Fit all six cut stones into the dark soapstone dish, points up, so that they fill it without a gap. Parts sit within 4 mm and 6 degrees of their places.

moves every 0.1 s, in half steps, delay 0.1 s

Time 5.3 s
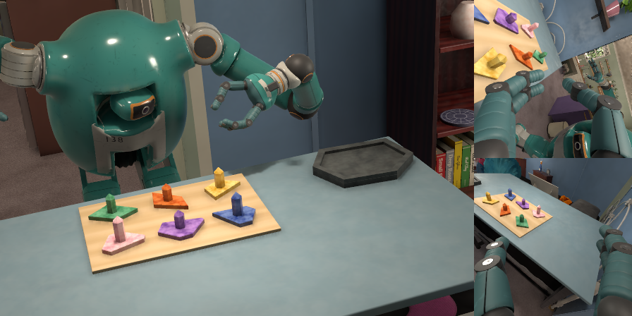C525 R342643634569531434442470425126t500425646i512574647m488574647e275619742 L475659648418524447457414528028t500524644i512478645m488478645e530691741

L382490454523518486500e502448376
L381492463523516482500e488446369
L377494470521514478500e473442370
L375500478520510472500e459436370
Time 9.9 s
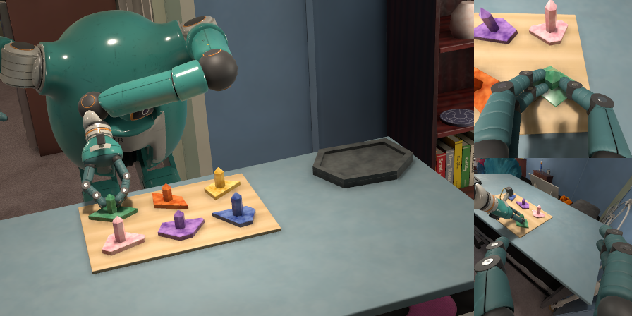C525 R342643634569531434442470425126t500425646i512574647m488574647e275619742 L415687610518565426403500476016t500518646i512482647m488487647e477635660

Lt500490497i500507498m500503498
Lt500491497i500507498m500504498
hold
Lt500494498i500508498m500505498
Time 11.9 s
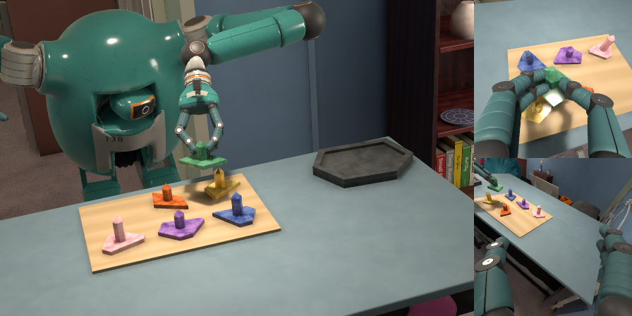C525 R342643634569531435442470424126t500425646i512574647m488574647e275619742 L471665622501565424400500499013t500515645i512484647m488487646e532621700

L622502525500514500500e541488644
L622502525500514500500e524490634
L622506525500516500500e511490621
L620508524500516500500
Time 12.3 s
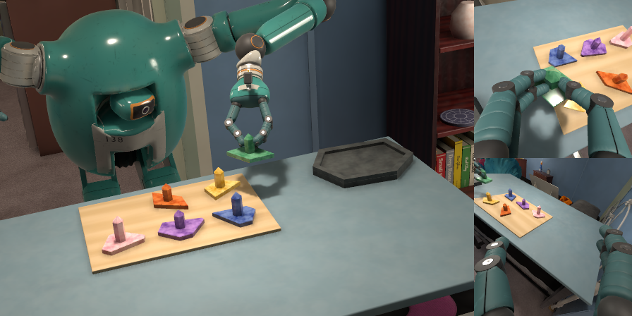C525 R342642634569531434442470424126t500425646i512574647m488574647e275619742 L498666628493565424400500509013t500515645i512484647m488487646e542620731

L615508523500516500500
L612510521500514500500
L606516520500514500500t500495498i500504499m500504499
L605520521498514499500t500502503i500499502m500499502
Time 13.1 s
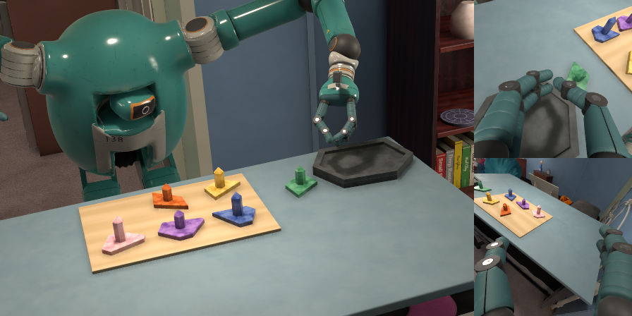C525 R343643634569531434442470424126t500425646i512574647m488574647e275619742 L543673638480565426403500526000t500508645i512492646m488493646e541618752

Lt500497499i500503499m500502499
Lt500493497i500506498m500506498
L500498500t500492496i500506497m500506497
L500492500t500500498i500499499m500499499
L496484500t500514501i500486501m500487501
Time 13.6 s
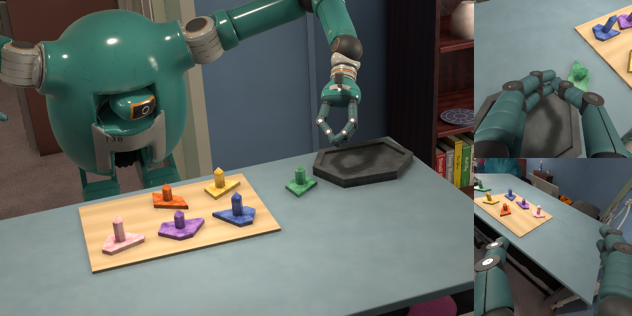C525 R342643634569531434442470425126t500425646i512574647m488574647e275619742 L543673638480565427404500527000t500504645i512496646m488496646e541619752

L484478499500502500500t500518501i500485501m500481501
L472476499500508500500t500520501i500480501m500480501
L458486495501524498500i500487500
L445502494503538499500t500507500
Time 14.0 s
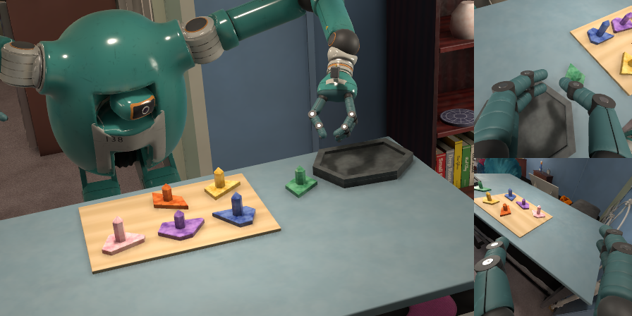C525 R342643634569531434442470425126t500425646i512574647m488574647e275619742 L540669638478565427404500529022t500520645i512482647m488480647e541618753

L442518491502540501500
L449530494500534500500
L469532497500520500500
L485528498
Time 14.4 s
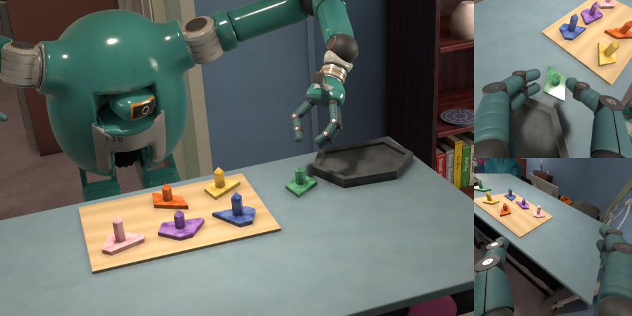C525 R342643634569531434442470425126t500425646i512574647m488574647e275619742 L528672636459566436416500554036t500527645i512474646m488474647e542620746

L496516500
hold
hold
hold
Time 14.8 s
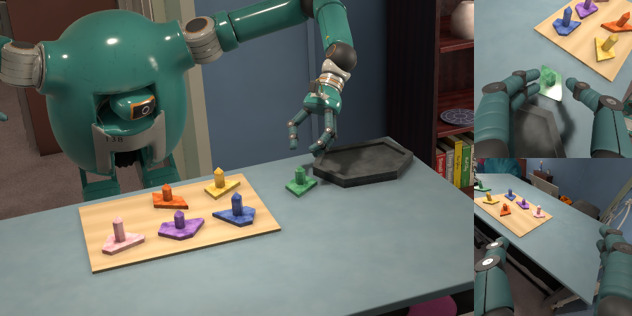C525 R342643634569531434442470425126t500425646i512574647m488574647e275619742 L526676636457566438417500556036t500527645i512474646m488474647e543621745

L499510497t500499500m500501500
L499520494t500496499i500503499m500504499
L496534491501498498500t500497500i500503500m500504500
L494544487499498497500i500501500m500502500
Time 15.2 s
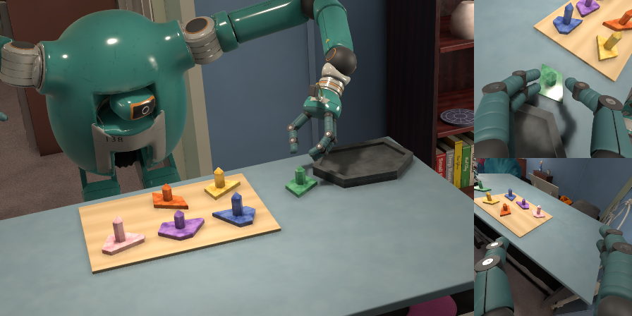C525 R342643634569531434442470425126t500425646i512574647m488574647e275619742 L525679635458566438417500556033t500525645i512475646m488475646e543621744

L492546483499498497500t500495499i500504499m500504499
L492538483t500500501i500500501m500501500
L494528487t500497499i500503499m500503499
L494518491t500500501i500501501m500500501
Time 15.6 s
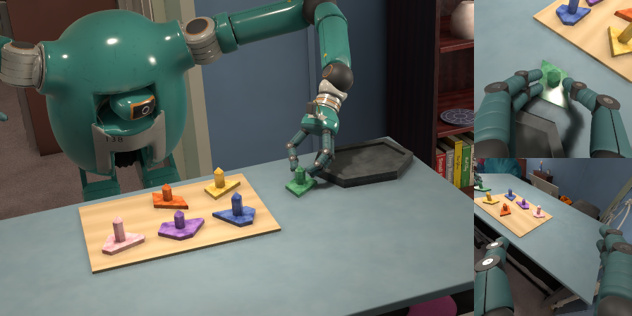C525 R342643634569531434442470425126t500425646i512574647m488574647e275619742 L524688632459567437417501555028t500523645i512477646m488478646e543624739

L496508495t500497500i500502500m500501500
Lt500501501m500500501
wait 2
Lt500495500i500504500m500505500
Lm500506500
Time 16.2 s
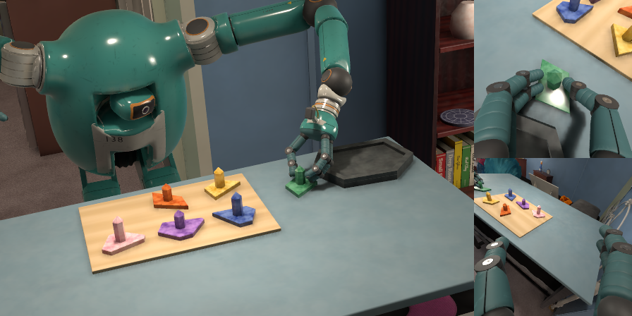C525 R342643634569531434442470425126t500425646i512574647m488574647e275619742 L523690631460567437417501555027t500522646i512479646m488479647e544625738

Lt500494500i500504501m500506500
Lt500499500i500504501m500506500
Lt500501500i500505500m500506500
Lt500498499i500502499m500501499
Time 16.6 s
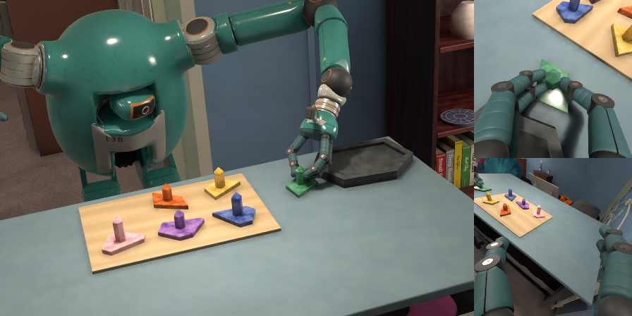C525 R342643634569531434442470425126t500425646i512574647m488574647e275619742 L523690631460567437417501555017t500518646i512483647m488485647e544625738

Lt500493498i500503499m500502499
Lt500489496i500504498m500503498
Lt500489496i500506497m500505498
Lt500491497i500507497
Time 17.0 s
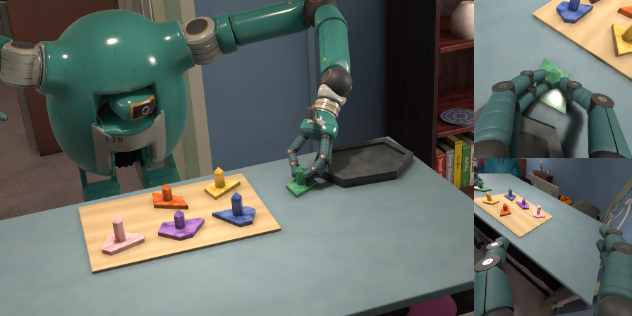C525 R342643634569531434442470425126t500425646i512574647m488574647e275619742 L523690631460567437417501555013t500516645i512483647m488487646e544625738

L500500500i500508497m500505498
hold
L500496500
L500486500
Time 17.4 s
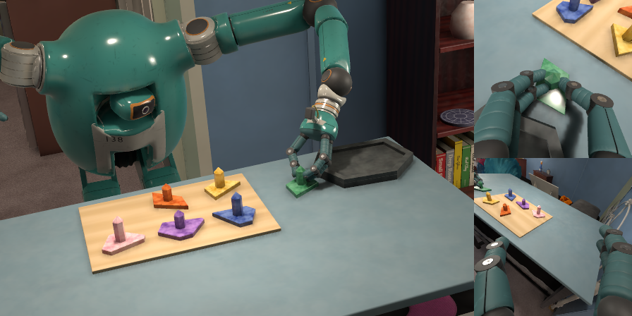C525 R342643634569531434442470425126t500425646i512574647m488574647e275619742 L523690631460567437417501555013t500515645i512483647m488487646e544625738

L500470500500498500500
L502454501500494500500
L503446502500484500500
L502450504500468500500t500491497i500509497m500506498
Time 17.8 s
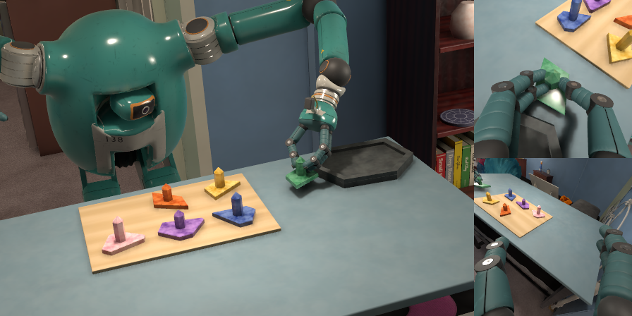C525 R342643634569531434442470425126t500425646i512574647m488574647e275619742 L524683631462567436415501552013t500515645i512483647m488487646e543623740

L502454504500458500500
L502456504502456501500
L505456503502456501500
L511458505500452500500
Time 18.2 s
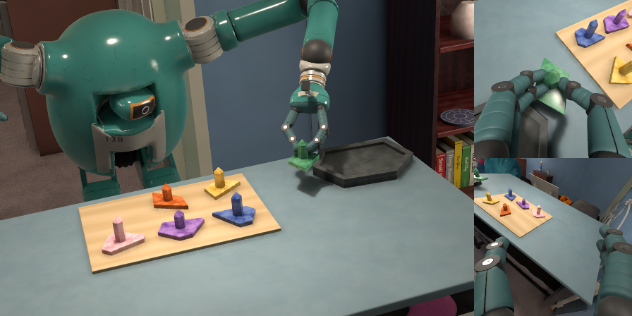C525 R342643634569531434442470425126t500425646i512574647m488574647e275619742 L524672632482567428403501525013t500515645i512483647m488487646e542619746

L519458507500448500500
L530468509500444500500
L540484511500442500500
L543502511500444500500
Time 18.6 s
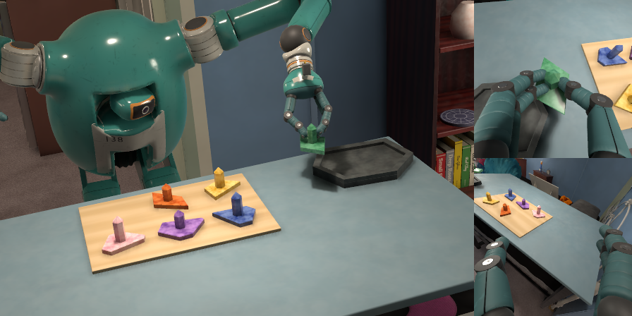C525 R342643634569531434442470425126t500425646i512574647m488574647e275619742 L530665634511567426401501486013t500515645i512483647m488487646e542618749

L542516512500444500500
L540526511500444500500
L539530510498444499500e503506454
L539536510498452499500
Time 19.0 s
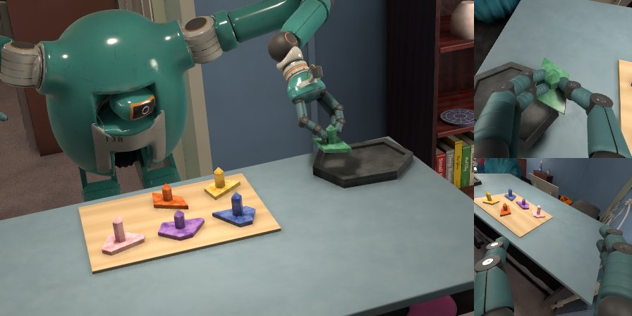C525 R342643634569531434442470425126t500425646i512574647m488574647e275619742 L540669637540567437415501447013t500515645i512483647m488487646e542619743

L537542512500466500500
L530546512502480501500
L517536506
L506522502500498500500
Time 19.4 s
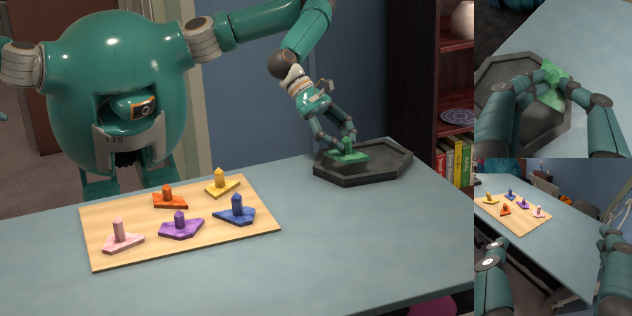C525 R342643634569531434442470425126t500425646i512574647m488574647e275619742 L547678639553566448429501429013t500515645i512483647m488487646e543621737

hold
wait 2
L497502501
L496506500499498502500
L496512500501496503500
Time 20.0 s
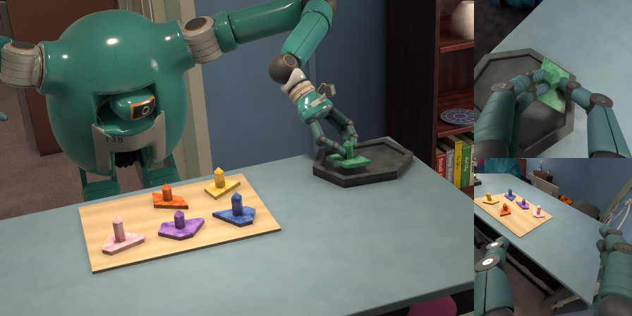C525 R342643634569531434442470425126t500425646i512574647m488574647e275619742 L547680639554566448430501429013t500515645i512483647m488487646e543622737

L497514501502494501500
L499516502
L500514500
L498512499
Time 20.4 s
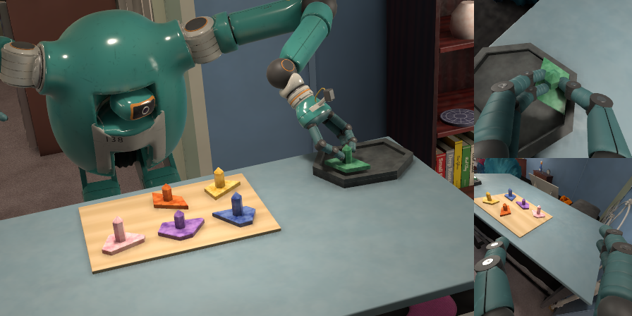C525 R342643634569531434442470425126t500425646i512574647m488574647e275619742 L547683639555567450432501427013t500515645i512483647m488487646e543623734

L499512497
L499510497
L499508497
L498504499
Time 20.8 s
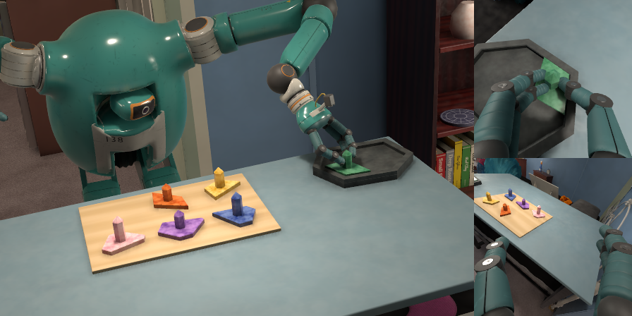C525 R342643634569531434442470425126t500425646i512574647m488574647e275619742 L547686639554567450432501427013t500515645i512483647m488487646e543624733

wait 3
L500502500t500496498i500505498m500503499
Lt500501500i500501500m500501500
Lt500502500i500498500m500498500
Lt500503500i500497500m500497500
Lt500503500i500496500m500495500
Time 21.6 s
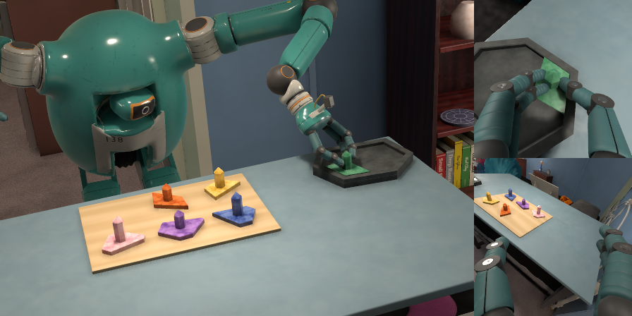C525 R342643634569531434442470425126t500425646i512574647m488574647e275619742 L546686639555567450432501427016t500517645i512482647m488486646e543624733

Lt500508500i500492500m500491500
Lt500509500m500487500
Lm500487500
Lm500494500
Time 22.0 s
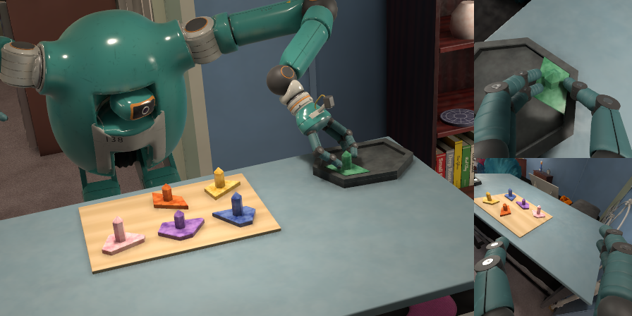C525 R342643634569531434442470425126t500425646i512574647m488574647e275619742 L547686639555567450432501427032t500525645i512475647m488476646e543624733

Lm500499500
L500496500
L500488500
L498480499
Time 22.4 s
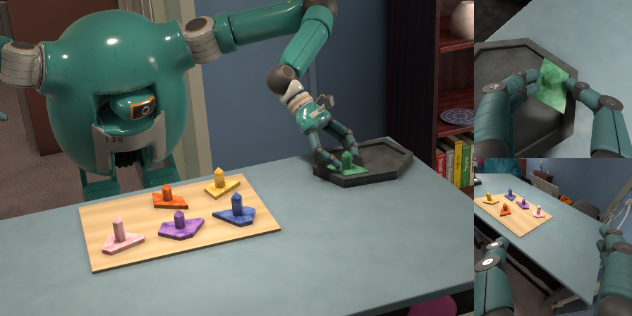C525 R342643634569531434442470425126t500425646i512574647m488574647e275619742 L547686639555567450432501427037t500527645i512474647m488473646e543624733

L494474498
L481464497
L461454494502498501500
L434454489501494503500e492488457
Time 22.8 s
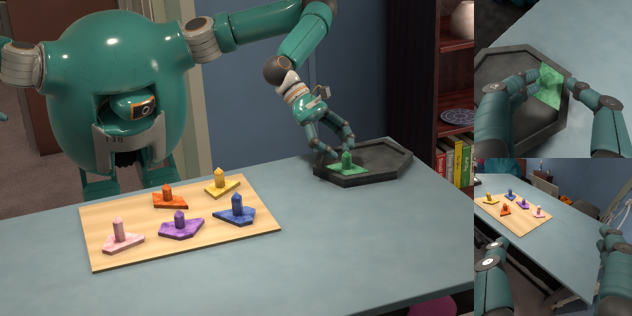C525 R342643634569531434442470425126t500425646i512574647m488574647e275619742 L544679638555567450432500427037t500527645i512474647m488473646e543623733

L406468484501488503500e485492422
L388480479503486502500e474500391
L382488477505484503500e463502379
L379490478503482502500e450498376
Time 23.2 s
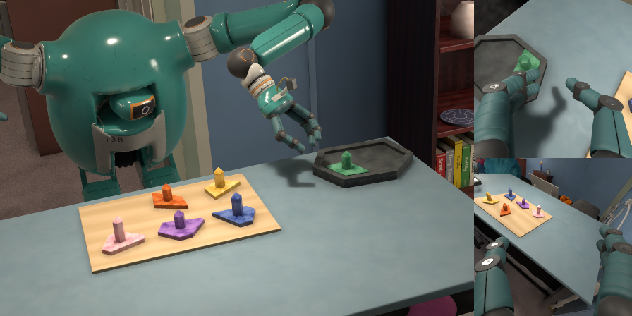C525 R342643634569531434442470425126t500425646i512574647m488574647e275619742 L519672634557570457440500420037t500527645i512474647m488473646e537621711

L381492479503482502500e436496380
L382494477502482504500e421476389
L379494478504482505500e401452398
L379492478502482504500e384434410
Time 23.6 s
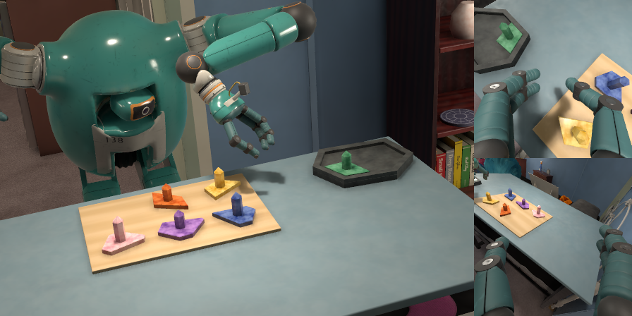C525 R342642634569531434442470425126t500425646i512574647m488574647e275619742 L496671629560572465450500413037t500527645i512474647m488473646e526619692

L381494479502482504500e375428428
L381494479502482504500e368434443
L381494479503482507500e366452453
L381498479501484506500e372478459
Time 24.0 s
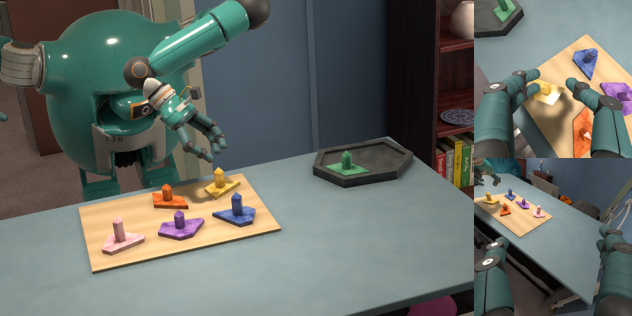C525 R342643634569531434442470425126t500425646i512574647m488574647e275619742 L470670625563574475463500407037t500527645i512474647m488473646e499605675

L382500477501488506500e386504463
L394508480502492504500e397512473
L414516486501494503500e407504486
L437518491
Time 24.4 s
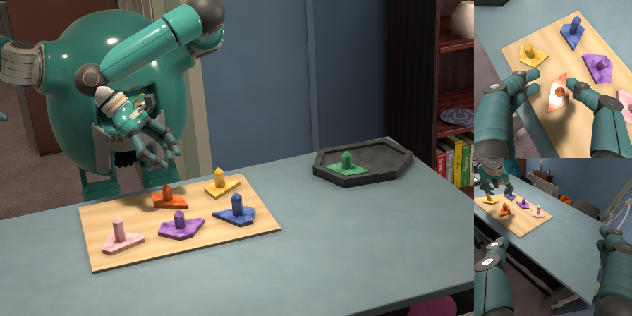C525 R342643634569531434442470425126t500425646i512574647m488574647e275619742 L443671620562576482472500404037t500527645i512474647m488473646e468603667

L464518494
L485516498
hold
L500502500
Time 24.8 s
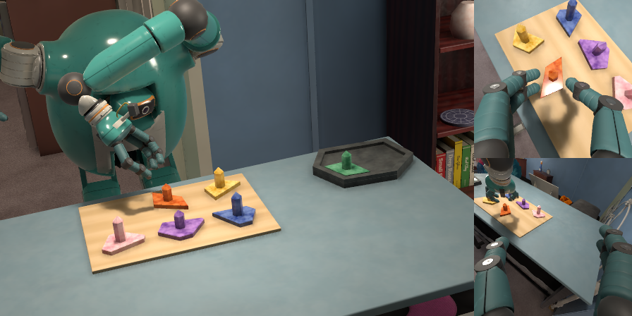C525 R342643634569531434442470425126t500425646i512574647m488574647e275619742 L438674619562576482472500404037t500527645i512474647m488473646e463605665

hold
hold
L504508498t500495500i500505500m500504501
L507518497
L512534496t500496500m500505500
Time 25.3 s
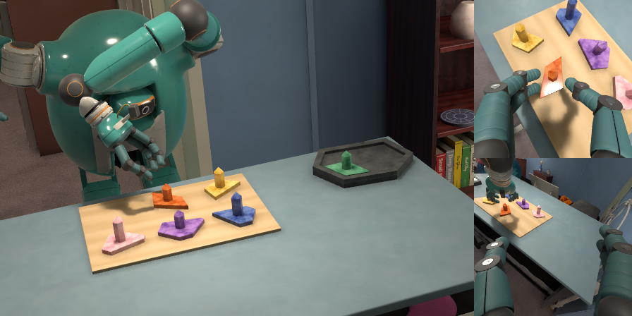C525 R342643634569531434442470425126t500425646i512574647m488574647e275619742 L439675619562576481472500404033t500525645i512476647m488475647e463606665

L516546493t500497499i500503499m500503499
L517546492t500499500i500501500m500502500
L516540493t500501500
L514530497t500501500
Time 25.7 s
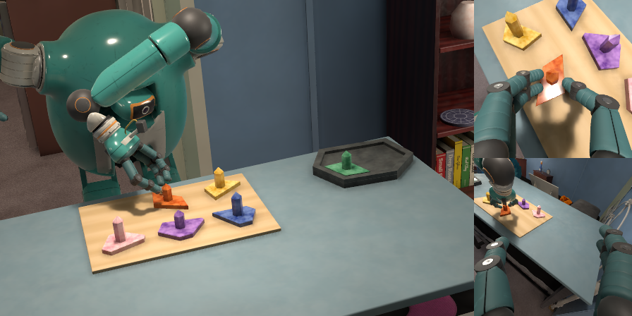C525 R342643634569531434442470425126t500425646i512574647m488574647e275619742 L442684617562576482472500404026t500522645i512479647m488478647e465610664

L508520498t500501500
L504510498
hold
hold
